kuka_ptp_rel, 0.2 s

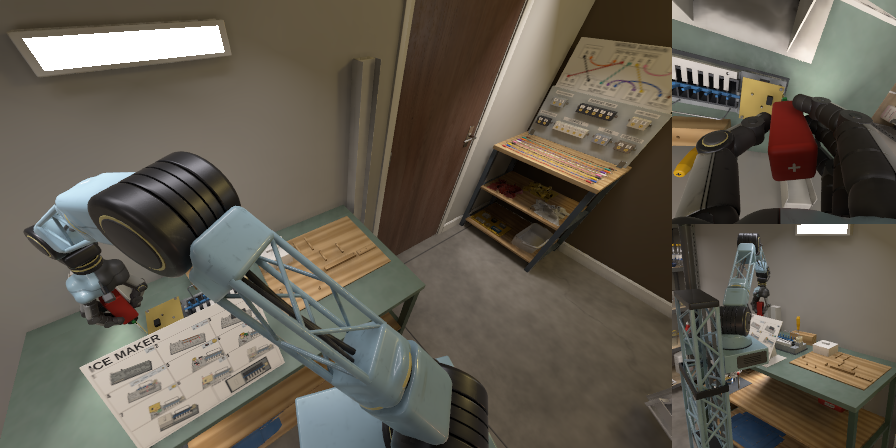R joints -54 46 1 74 5 58 -69, 519 681 258, -5 7 -100, -52 85 9, 37, tips 0 -26 176, 30 19 177, 0 34 179, -30 19 176. Torso joints 632. Base. Camera 21 185 928, 70 -17 -69, -24 -97 0

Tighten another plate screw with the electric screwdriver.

PTP_REL {A1 0.47, A2 1.48, A3 -0.18, A4 -4.40, A5 -0.54, A6 2.92, A7 -0.15}
GRIP(21.4)
SET_middle({middle_x 0.0, middle_y 0.9, middle_z 0.5})
